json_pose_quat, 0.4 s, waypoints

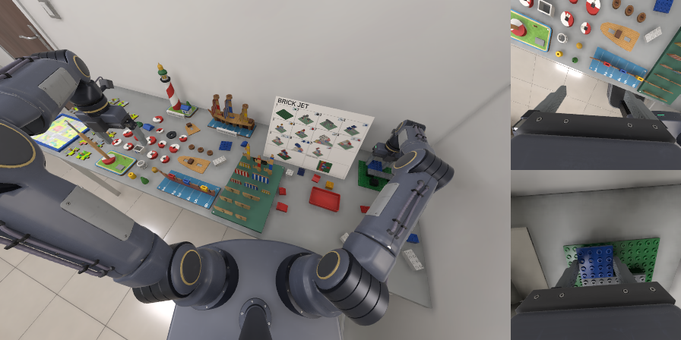R 574 -560 38, 1 0 -100, -28 -96 0, 63. L 415 455 307, 0 0 -100, 0 -100 0, 110. Base. Camera 43 5 716, 56 3 -83, 6 -100 0
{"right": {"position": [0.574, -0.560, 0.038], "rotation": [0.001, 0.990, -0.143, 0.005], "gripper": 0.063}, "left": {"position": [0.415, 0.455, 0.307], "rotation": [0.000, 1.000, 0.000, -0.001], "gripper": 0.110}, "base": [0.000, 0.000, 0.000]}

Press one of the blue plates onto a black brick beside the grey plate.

{"right": {"rotation": [-0.001, 0.990, -0.143, 0.004], "gripper": 0.074}, "left": {"position": [0.415, 0.454, 0.308]}}
